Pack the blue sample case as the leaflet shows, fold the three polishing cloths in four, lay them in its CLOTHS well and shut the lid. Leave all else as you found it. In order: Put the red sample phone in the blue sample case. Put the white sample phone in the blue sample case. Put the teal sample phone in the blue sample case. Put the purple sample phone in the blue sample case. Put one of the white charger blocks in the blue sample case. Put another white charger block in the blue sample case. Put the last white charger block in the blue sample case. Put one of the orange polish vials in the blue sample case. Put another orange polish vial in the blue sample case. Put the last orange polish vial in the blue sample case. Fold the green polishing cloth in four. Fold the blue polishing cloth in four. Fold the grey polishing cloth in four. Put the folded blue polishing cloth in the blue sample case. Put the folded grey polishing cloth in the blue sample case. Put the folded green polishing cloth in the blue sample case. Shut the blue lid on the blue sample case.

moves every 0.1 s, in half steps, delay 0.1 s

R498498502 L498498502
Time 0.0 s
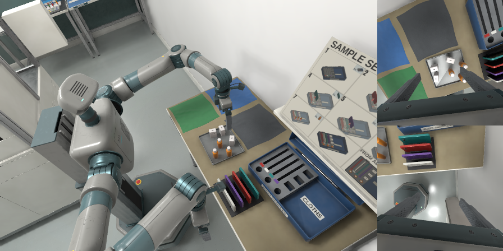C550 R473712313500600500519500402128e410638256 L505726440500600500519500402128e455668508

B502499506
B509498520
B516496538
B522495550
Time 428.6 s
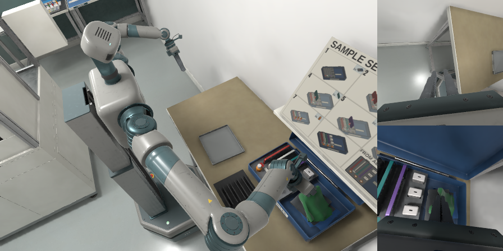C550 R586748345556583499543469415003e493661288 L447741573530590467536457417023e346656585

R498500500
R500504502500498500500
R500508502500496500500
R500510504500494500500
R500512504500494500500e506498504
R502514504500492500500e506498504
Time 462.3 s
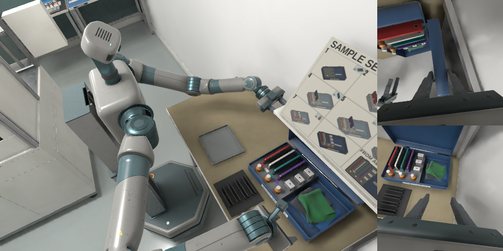C550 R543716302546587518545495411070e430646265 L581708408557524421582485555045e467712496

L488496495502506494500
L484498495504508494500
L480498493506510492500
L478498491508510490500
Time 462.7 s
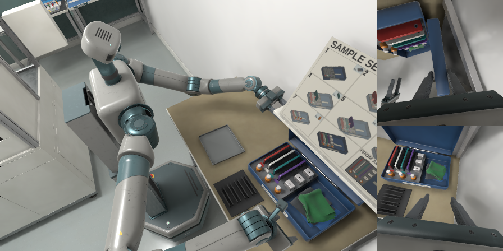C550 R543716302546587518545495411070e430646265 L580707408555523420583482552045e467712496

L476498491509510488500
L477498489509512488503
L477500489507512488500
L477500489507512486500
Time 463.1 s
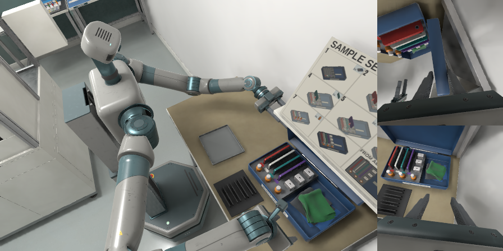C550 R543716302546587518545495411070e430646265 L577708406552524418585474546046e467713497

L474502491507512486500
L474502491509510486500
L474502491509510488500
L475502489509510488500
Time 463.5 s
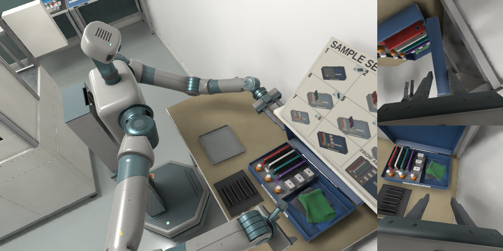C550 R543716302546587518545495411070e430646265 L573708404548524416585466539048e466714497

L475502489509512488500
L475502489509512488500
L477502489509512488500
L477504489511510489503
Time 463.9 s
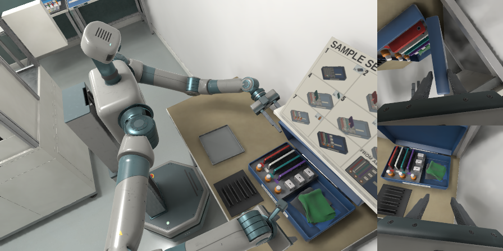C550 R543716302546587518545495411070e430646265 L569709402544525414585458532048e466714498

L477504489511510489500
L477506489511512489500
L477506489509512488500
L477506489509512488500
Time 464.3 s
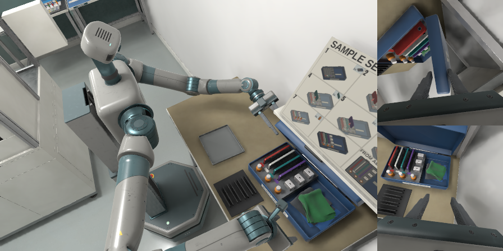C550 R543716302546587518545495411070e430646265 L566710400541528413584451523051e466714498

L477506489509512488500
L476508491508512490503
L476508491508510490500
L476508491509510488500
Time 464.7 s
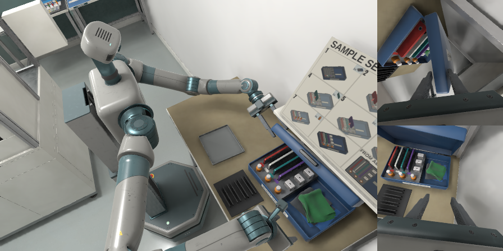C550 R543716302546587518545495411070e430646265 L562712398536530412582444515054e466714498

L477508489511510489500
L479510489511512489500
L479510489510512491500
L479512489510512491503
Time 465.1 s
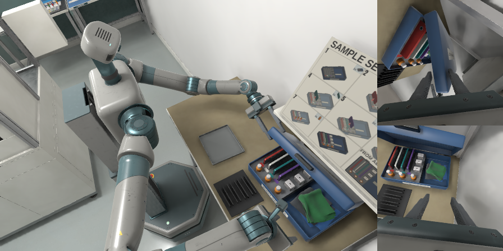C550 R543716302546587518545495411070e430646265 L559714396533533411578438507054e466714499

L478512491510510491500
L478512491510510491500e508490502
L478512491512510491500
L478512491512510491503
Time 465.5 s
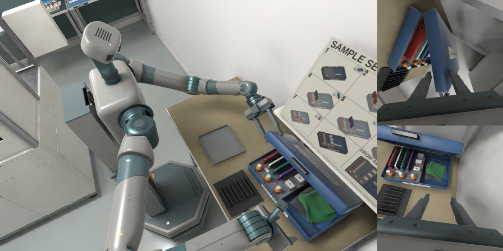C550 R543716302546587518545495411070e430646265 L556716394529537412575434498057e466713499

L478514491512510491500
L478516491510510491500
L478516491511510489500
L481516489513510489500
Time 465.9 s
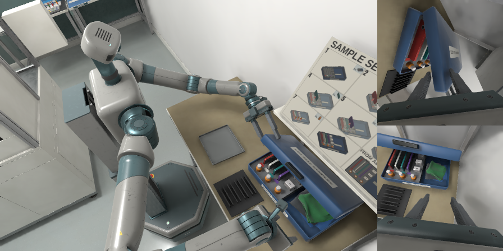C550 R543716302546587518545495411070e430646265 L552719392526541413571430488060e467712499

L480516491513510489500
L480516491512510491503
L480518491512510491500
L480518491512508491500
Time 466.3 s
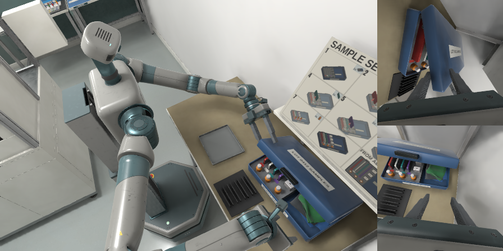C550 R543716302546587518545495411070e430646265 L550723391524546415565427479063e468711499

L480518491512508491500
L480520491512508491503
L482520491512508491500
L484522491512508491500
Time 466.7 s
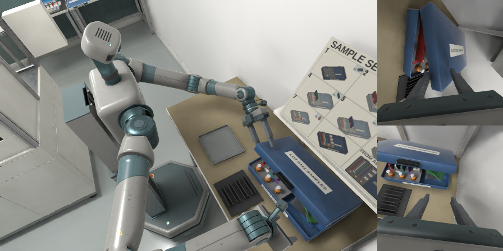C550 R543716302546587518545495411070e430646265 L547726389523551417560426470066e468711499

L484522491514508491500
L484522491514508491500
L482522491514506491500
L482524491512506491503
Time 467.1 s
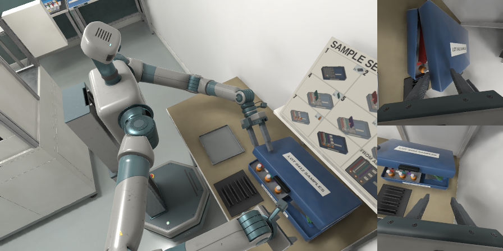C550 R543716302546587518545495411070e430646265 L544730387522557421554425461066e469710498

L484524493512506491500
L486526493512506491500
L488524495512504491500
L488520495510502491500
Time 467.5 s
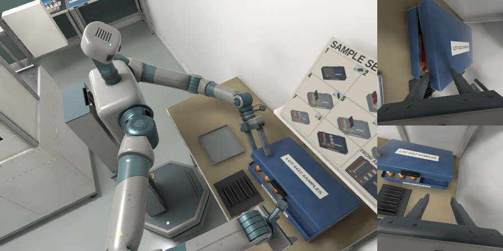C550 R543716302546587518545495411070e430646265 L542735386522562424548426454070e469709497

L490516495508502492500
L492510498
hold
hold
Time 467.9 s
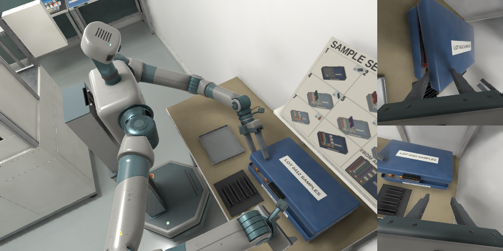C550 R543716302546587518545495411070e430646265 L541739385524565428544426449070e469710497

L496498500
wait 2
L496498500502500498500
L496500500502500498503
L496502498502502496500
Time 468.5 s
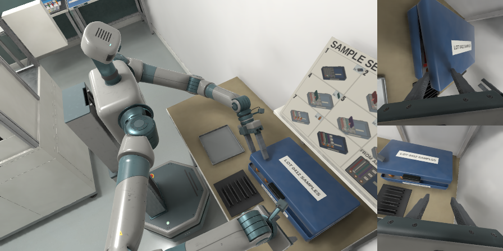C550 R543716302546587518545495411070e430646265 L541739385524565428544427448070e469710497

L496506498504502496500
L496508498504502496500
L496510498506502496500
L494510498504500494500
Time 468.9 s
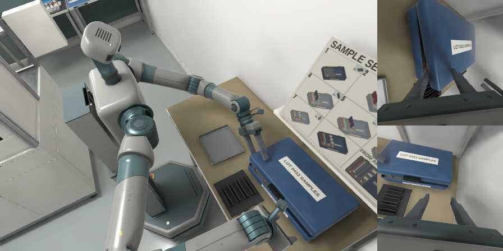C550 R542716302546587518545495411070e430646265 L540740385525566429542427446073e469710496

L494508498506500494500
L494506498504500494500
L494504498504502494500
L494502498504502494500
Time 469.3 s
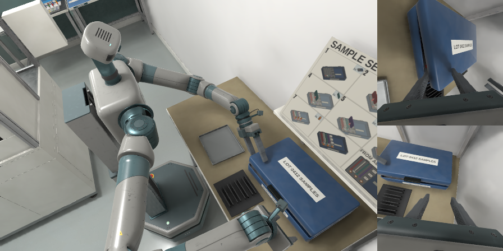C550 R543716302546587518545495411070e430646265 L540742384526568432539428443073e469710496

L494502498504500492500
L494502500504500492500
L494502500504500494500e504494498
L494502500504502494500
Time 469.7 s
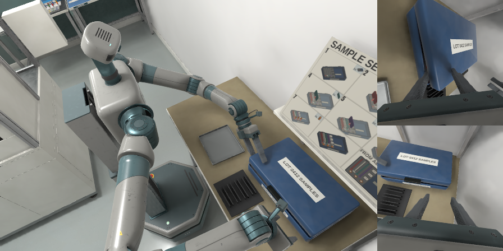C550 R543716302546587518545495411070e430646265 L539743384529569434536428441073e469710496

L496502500506502494500
L496502500504500494500
L496502500504500494500
hold
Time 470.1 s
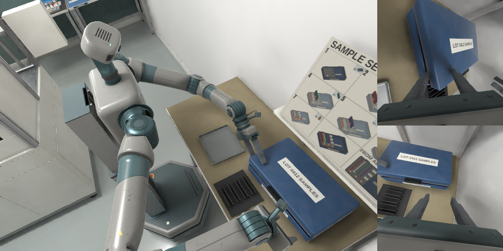C550 R543716302546587518545495411070e430646265 L539744384531570436533429438073e469709496

L496502500502500496500
L496502502
L496504504
L496506504
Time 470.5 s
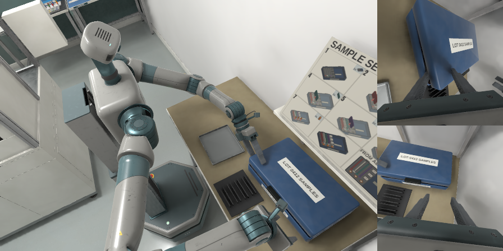C550 R543716302546587518545495411070e430646265 L539744384533570437532429437072e469709496

L494506506
L494508506
L494510508502500502503
L494512508502500502503
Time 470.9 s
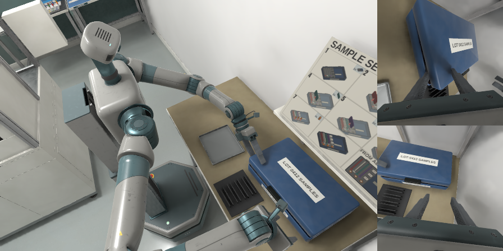C550 R543716302546587518545495411070e430646265 L539744384533570436531428438071e469710496

L491514512
L491516512
L491516514
L491518514
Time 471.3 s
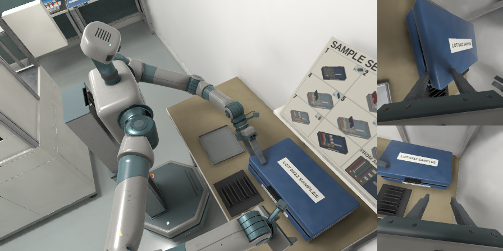C550 R543716302546587518545495411070e430646265 L539744384533569436531428438072e469710497

L489520515
L489524517
L487528521
L485532525506500504503
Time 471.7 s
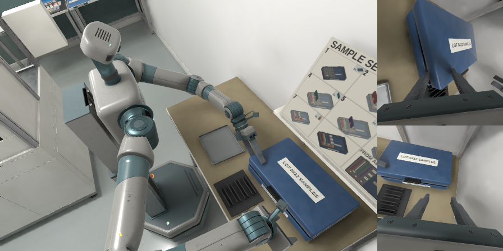C550 R542716302546587518545495411070e430646265 L539744384534568435530427439071e468711498

L485536527
L485538527
hold
hold
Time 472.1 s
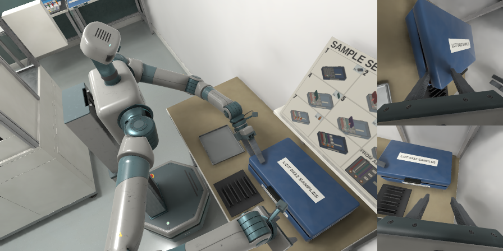C550 R542716302546587519545495411070e430646265 L538744384535566434529425441068e467713499

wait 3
L485540525
L485542525
L485544525
L485546527
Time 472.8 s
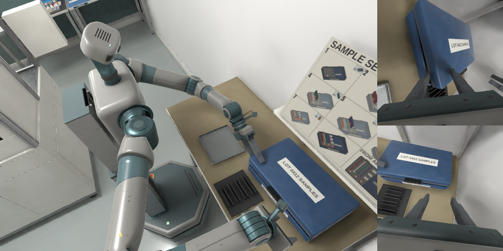C550 R542716302546587519545495411070e430646265 L538744384536565433528424442067e466713499

L485550527
L485552527
L498498502500500500500
hold
hold
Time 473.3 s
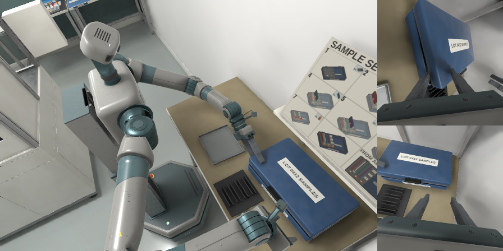C550 R542716302546587518545495411070e430646265 L538744384536564432528423442069e465714500

hold
hold
hold
hold
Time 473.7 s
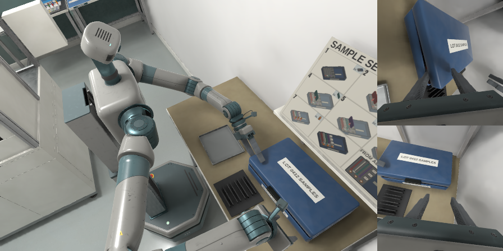C550 R543716302546587518545495411070e430646266 L538743384536563432528423443073e465714499

L498502506504500502500
L498500504506502504500
L498500504510502506500
L498502504514500509500
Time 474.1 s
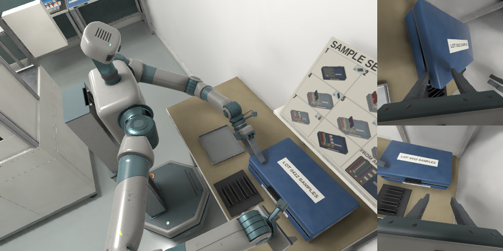C550 R543716302546587518545495411070e430646265 L538744384535565432529424442073e466714499

L498502502516500509500
L498502500518500509500
L498500500518500507500
L498500500516500507500
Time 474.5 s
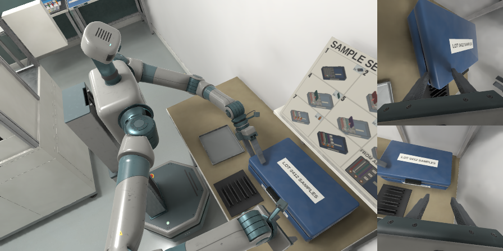C550 R543716302546587518545495411070e430646265 L539745384531572438533430436074e469709496

L498500502512500505500
L496500504
L496500504
L496502504502500500500
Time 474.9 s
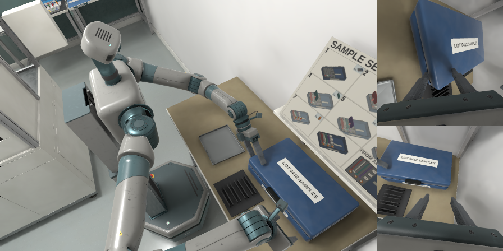C550 R543716302546587518545495411070e430646265 L539745385529578444535437431074e472706493

L496502504
L496502506
L496502506
L496502506
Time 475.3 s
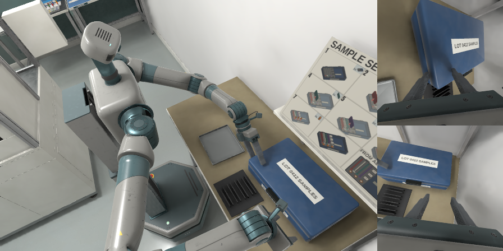C550 R543716302546587518545495411070e430646265 L538746385528578444535437430074e472706493

L494504506
hold
L496504506
L496504506e502496504
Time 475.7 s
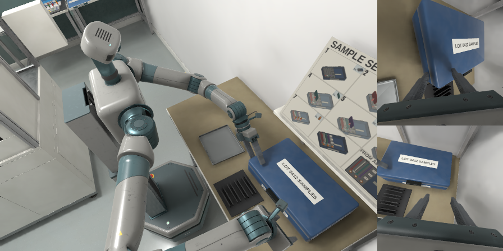C550 R543716302546587518545495411070e430646265 L538747386529578444535437430074e472706494

L496504508
L494502508
L494502508
hold
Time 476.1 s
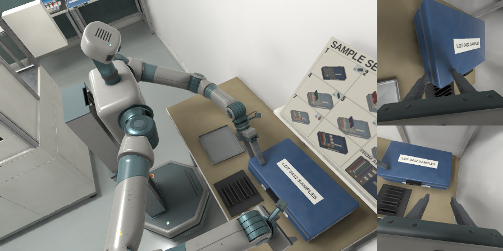C550 R543716302546587518545495411070e430646265 L537748387529578444535437430074e471706495

hold
hold
L496490506
L491480514500500500504
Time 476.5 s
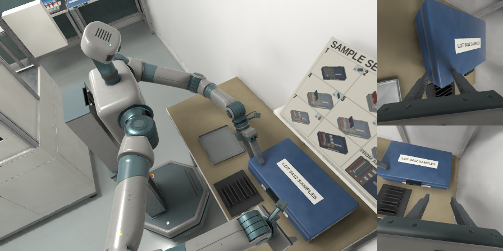C550 R543716302546587518545495411070e430646265 L537748387529578444535437430074e471706495

L485464525
L478450535500500500510
L468440544
L458434548500500500509
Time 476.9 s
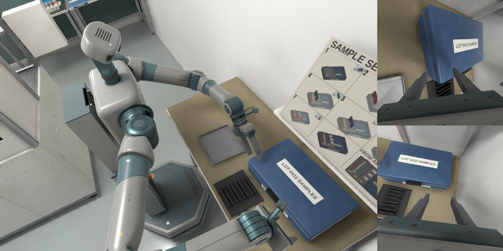C550 R543716302546587518545495411070e430646265 L535742391529578444535437430084e471705499

L444434547
L432436543500502500508
L426438540e493482554
L426440540500502500507
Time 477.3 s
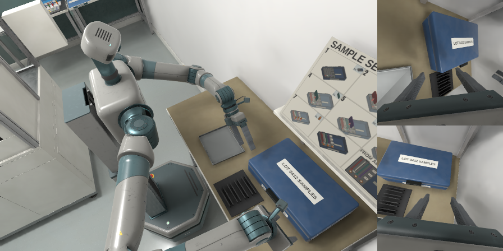C550 R543716302546587518545495411070e430646265 L525731399529578444535437430101e470703509

L430446536
L438452533500500502500
L451462526
L463472518
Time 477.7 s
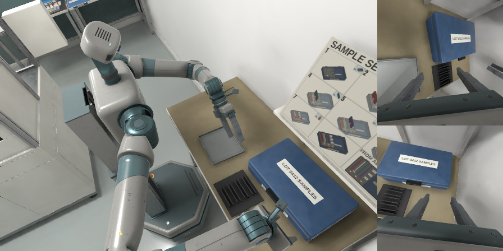C550 R542716302546587518545495411070e430646265 L514722405529578444535437430108e469700517

L477484511
L488492505500500500503
hold
hold
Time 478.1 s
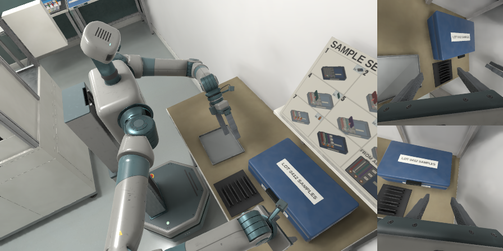C550 R543716302546587518545495411070e430646265 L511719407529578444535437431111e468699520

hold
hold
hold
hold
